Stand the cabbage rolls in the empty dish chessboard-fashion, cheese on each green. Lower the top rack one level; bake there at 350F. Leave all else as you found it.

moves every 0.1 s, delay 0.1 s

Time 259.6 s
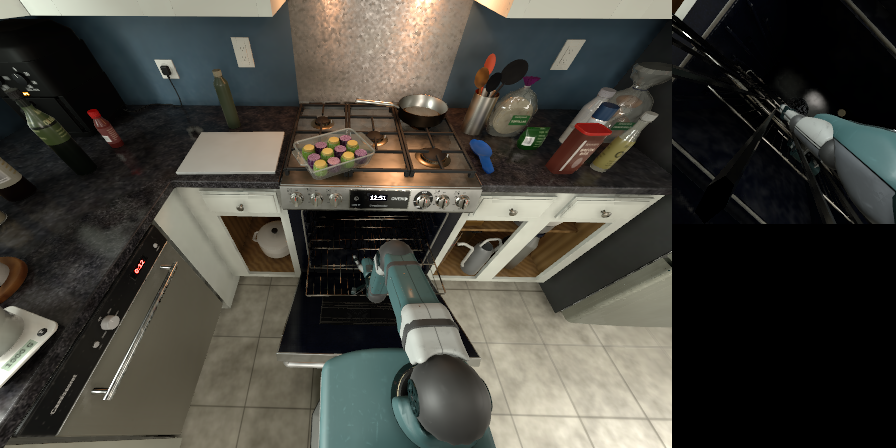C550 R535770407499589545496455589000t563597579i523547556m505545554e541649341 E500550

R500510519
R500507512495500499500
R500505505489500499500i500501496m500502496
R500501501491500500500i499498507m500498509
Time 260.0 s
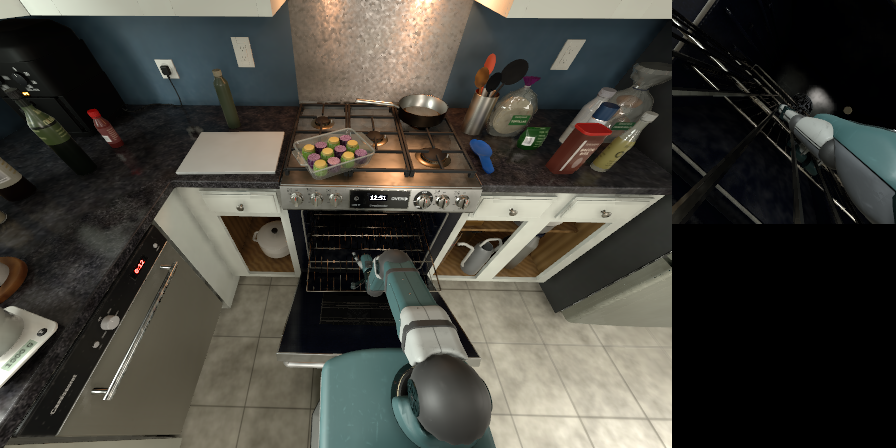C550 R535774412499592539496461592000t563596579i523547556m505545553e541653339 E500550

Ri499506531m500505535
R500498499498500500500i499527546m500532555
Ri501539539m500541546
Ri502539520m500542524
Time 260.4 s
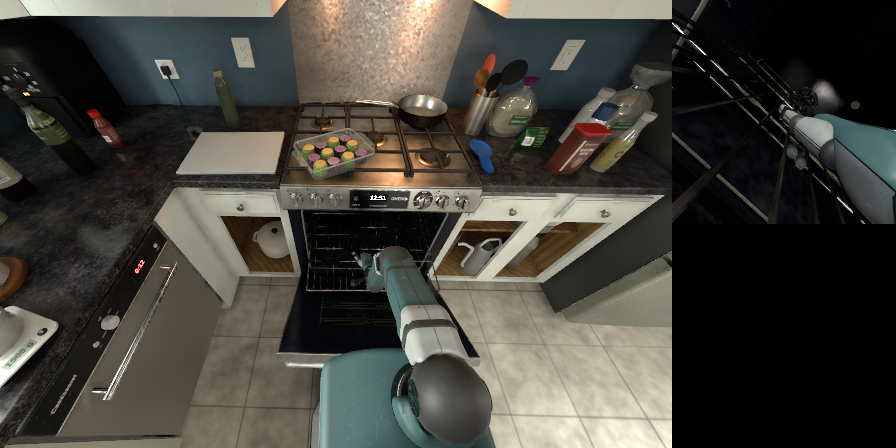C550 R535774412499593536497464593000t564596579i522558595m505558599e541651340 E500550

Rm499529507
Ri500503500m500511501
R500500500i499495499
Ri499494499m501493499
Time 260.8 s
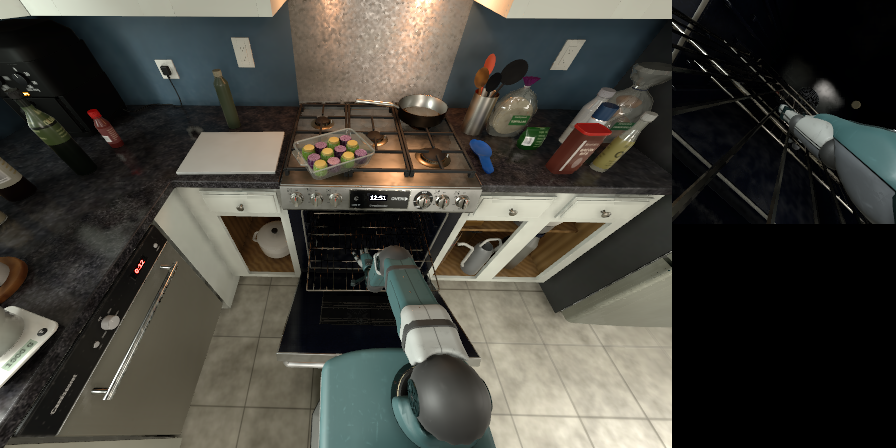C550 R535774412499593536497464593000t564596579i523584605m504592612e541651340 E500550

Rm500493499
Rm500493499
Ri500499500m500495499
Rm500498500
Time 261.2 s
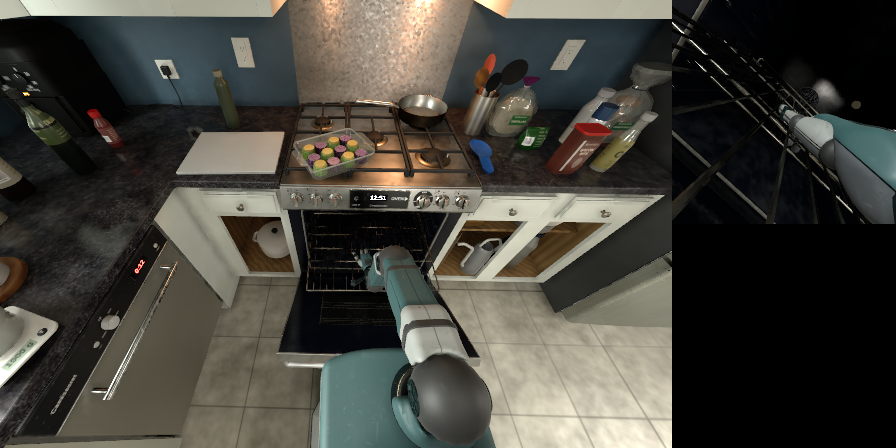C550 R535774412499593536497464593000t564596579i523581605m505584611e541651340 E500550

hold
Rm500501500
hold
R499500500
hold
R499500500
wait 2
R500487500501500500500
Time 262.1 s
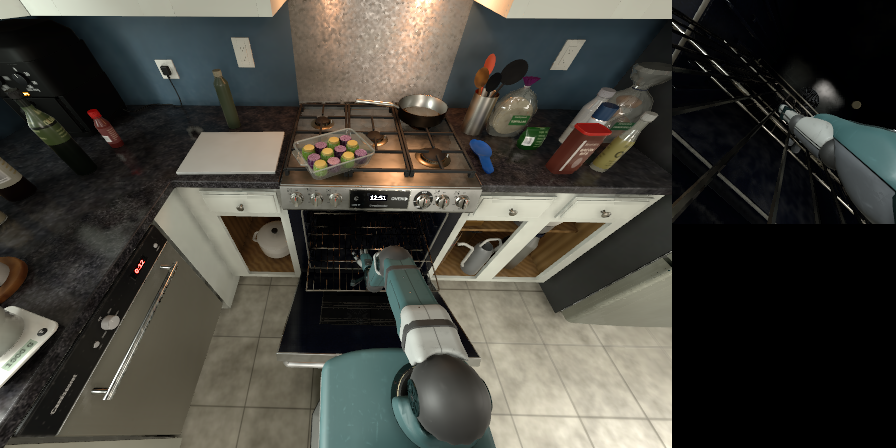C550 R534774412499593536497464593000t564596579i523580605m504584611e541651340 E500550

R500473500
R501465496501500500500m501501501
R502465489501500500500
R504471476502501500500
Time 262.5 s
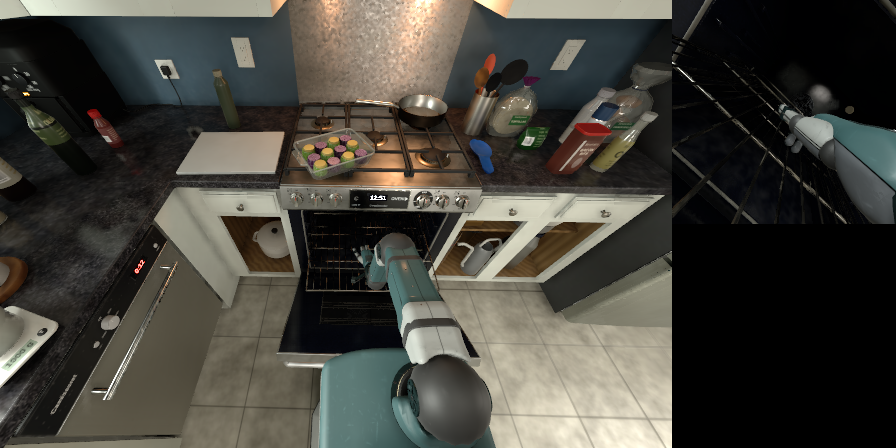C550 R535763411499593537497463593000t564596579i523580605m505584611e541641343 E500550

R506477463
R507480455501502501500m499499499
R508481453501502501500
R508482453502502500500
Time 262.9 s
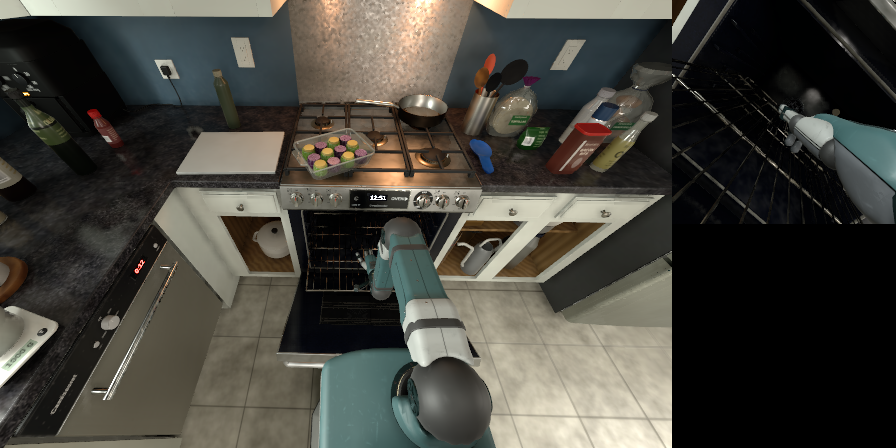C550 R537752395499592540499460592000t564596579i523580605m505584611e542628346 E500550

R508483454502502500500
R507484458501502500500
R506487464501502501500
R504493479
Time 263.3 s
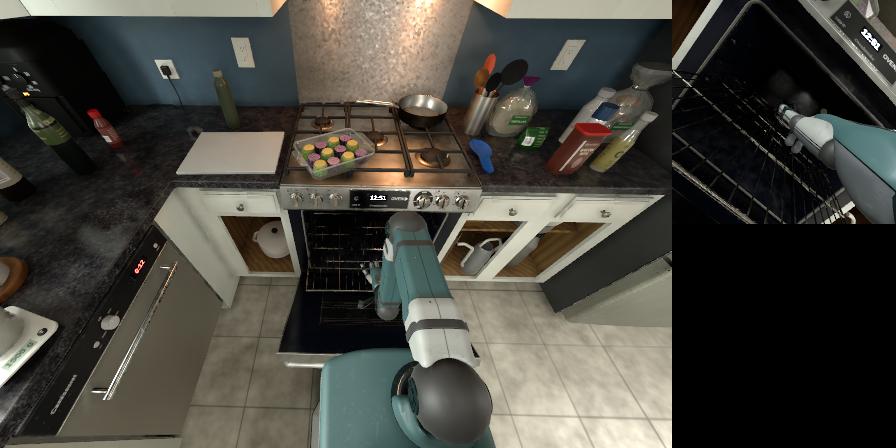C550 R540744376499591542501458591000t564596579i523580605m504584611e544622346 E500550

hold
hold
R500500499
R500500499
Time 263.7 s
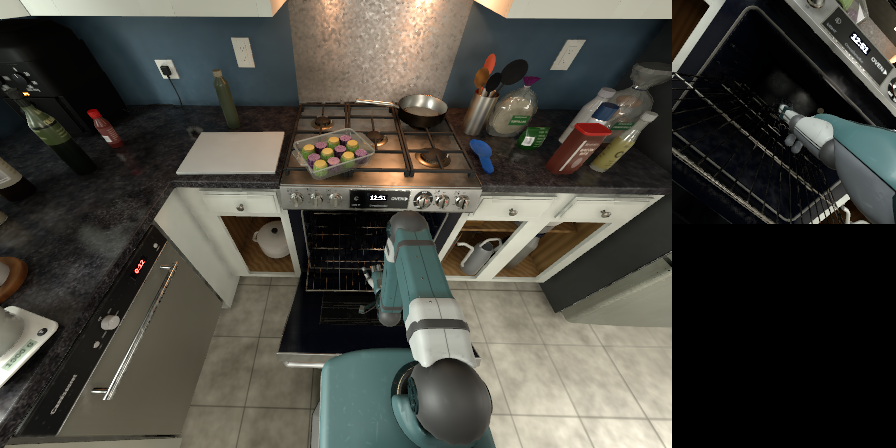C550 R541743373499591542503458591000t564596579i523580605m504584611e545622346 E500550

hold
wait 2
Rt503497502i500501502
Rt512478515i500506511m501503504
Rt506447533i501516518m501507507
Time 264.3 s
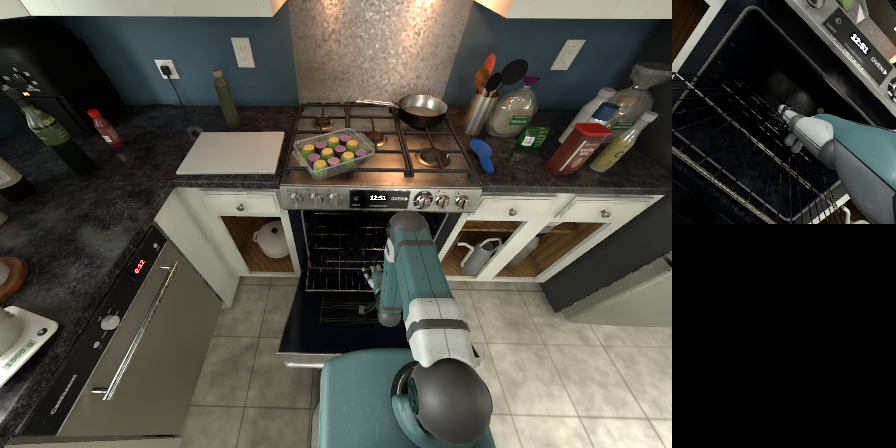C550 R541744373499591542503458591000t568590584i523583609m505585612e545622346 E500550

Rt478420541i501526513m501517512
Rt443415528i501514508m501517510
Rt451442512i500503503m501510506
Rt467470499i500500501m501506502
